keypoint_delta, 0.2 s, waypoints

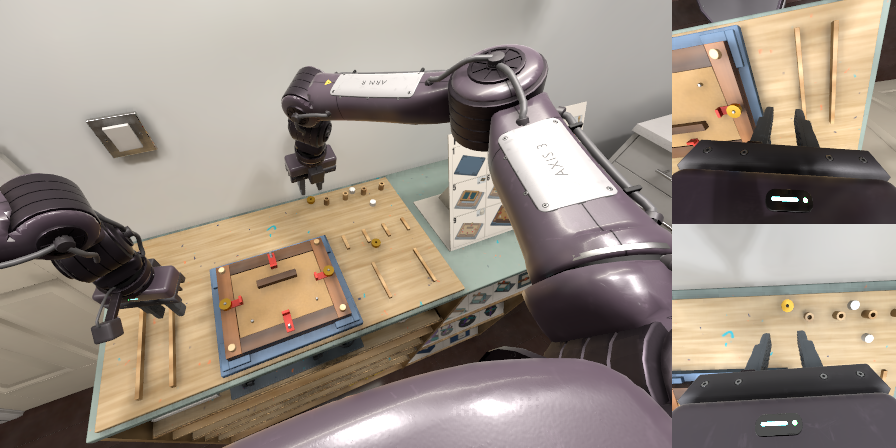R -65 515 533, -8 98 20, 92 -1 40, 36. L -314 517 203, 1 100 0, -99 1 -12, 28. Base. Camera 633, 0 78 62, 100 0 0

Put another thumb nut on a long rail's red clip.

R492516530497497512498497508 L479501493506499479493499518 B500500500
